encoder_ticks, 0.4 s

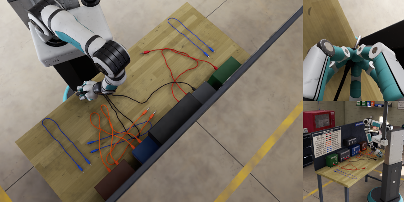R joints -28 71 127 137 -30 125, 195 -24 52, -38 -60 -71, -68 70 -22, 9, tips 0 -12 142, 6 -3 140, 6 8 141, -4 14 143, -12 -9 143. Torso joints 932. Base. Camera 759 124 1351, -27 15 -95, 37 93 4
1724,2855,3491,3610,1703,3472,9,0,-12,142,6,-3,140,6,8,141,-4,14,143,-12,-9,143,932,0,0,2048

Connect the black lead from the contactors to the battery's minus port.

1640,2738,3530,3647,1663,3401,0,0,-3,136,-5,1,132,-3,-4,131,1,-5,131,5,4,130,932,0,0,2048
